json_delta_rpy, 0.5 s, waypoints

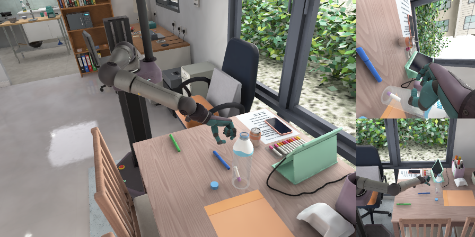R 698 295 149, 66 15 -73, -20 98 2, 14, tips 17 27 106, 17 67 108, 6 44 74, -10 40 66, -21 39 60. Camera 1396 -120 780, -82 24 -53, 33 94 -8

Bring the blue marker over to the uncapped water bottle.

{"arm": {"position": {"x": -5.2, "y": -2.8, "z": -118.6}, "rotation": {"roll": -7.2, "pitch": 27.7, "yaw": -9.1}, "thumb": {"thumb_x": 0.0, "thumb_y": -0.1, "thumb_z": 0.0}, "index": {"index_x": -0.2, "index_y": -0.3, "index_z": -0.1}, "middle": {"middle_x": 0.0, "middle_y": 0.1, "middle_z": 0.2}, "ring": {"ring_x": -0.2, "ring_y": 0.0, "ring_z": -0.5}, "little": {"little_x": 0.4, "little_y": 0.3, "little_z": -0.2}}}
